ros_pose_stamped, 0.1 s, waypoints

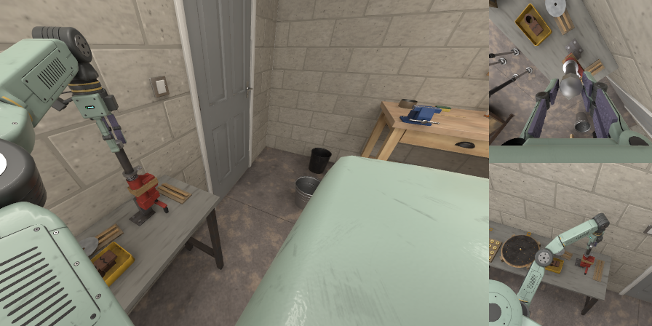R 804 -185 366, 0 0 -100, 88 -47 0, 40. Base. Camera 209 -70 609, 49 -65 -58, -80 -61 0
pose: {position: {x: 0.8042, y: -0.1846, z: 0.3662}, orientation: {x: -0.858, y: -0.514, z: 0.001, w: 0.001}}
gripper: {position: 0.0405}
base: {forward: 0.0000, left: 0.0000, turn_left: 0.000}

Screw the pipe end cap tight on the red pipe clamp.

pose: {position: {x: 0.8050, y: -0.1845, z: 0.3663}, orientation: {x: -0.974, y: -0.227, z: 0.000, w: 0.000}}
gripper: {position: 0.0005}
base: {forward: 0.0000, left: -0.0001, turn_left: 0.000}
